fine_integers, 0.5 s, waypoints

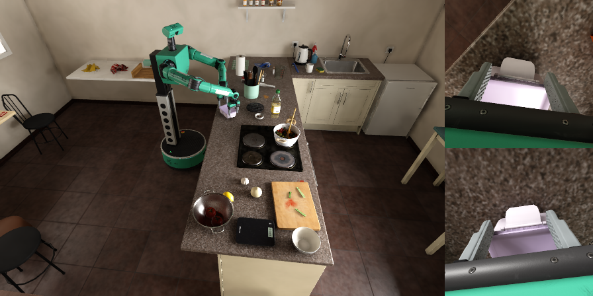R 703 -263 67, -4 6 -100, -71 -70 -2, 74. L 572 -131 66, 1 -1 -100, 71 70 0, 74. Base. Camera 1097 -2167 1305, -20 73 -65, 97 24 -3
70297,-26333,6690,-28575,11969,916,7429,57209,-13110,6568,12075,28860,-97,7439,0,0,0

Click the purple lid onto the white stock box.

70476,-26717,6227,-28507,12224,1002,7438,57067,-13239,8144,12163,28193,-486,7434,3,6,-2
